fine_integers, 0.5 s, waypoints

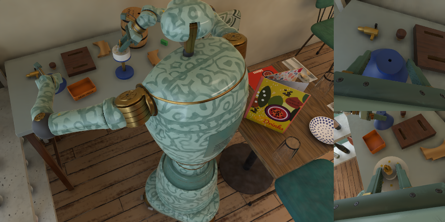R 531 18 1000, 29 63 -72, 90 -43 0, 31. L 685 357 874, 79 -17 -58, -22 -98 0, 82. Base. Camera -384 491 1850, 45 -38 -81, -63 -78 2
53062,1796,99971,-21878,-13851,-8823,3072,68498,35674,87409,26957,-2992,13866,8236,0,0,0

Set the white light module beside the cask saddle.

53021,1810,101786,-21742,-13877,-8945,30,66629,35820,89429,26998,-3018,13724,8236,15,-10,3
